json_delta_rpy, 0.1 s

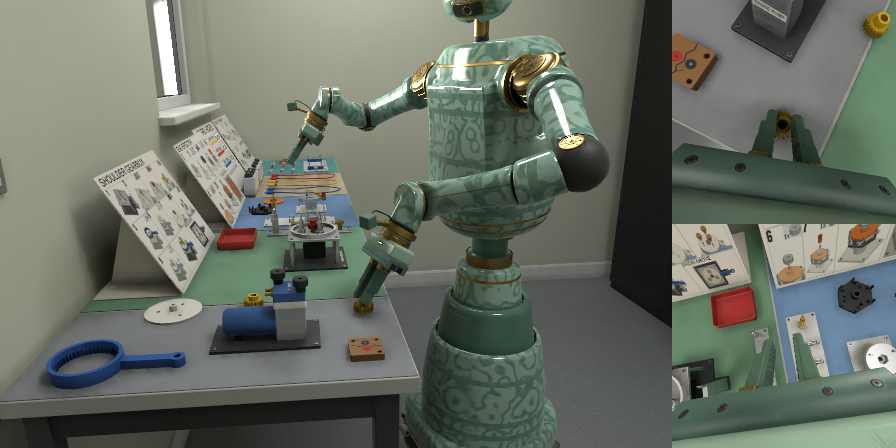R 475 -343 1029, 55 -14 -82, -24 -97 0, 23. L 497 305 856, 54 2 -84, 4 -100 0, 19. Base. Camera 821 1164 1268, -29 -92 -28, -95 31 -3

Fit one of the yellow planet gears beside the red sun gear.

{"left": {"position": {"x": -0.1, "y": -18.7, "z": 11.1}, "rotation": {"roll": 0.0, "pitch": 0.0, "yaw": -2.7}, "grip": 0.00}}
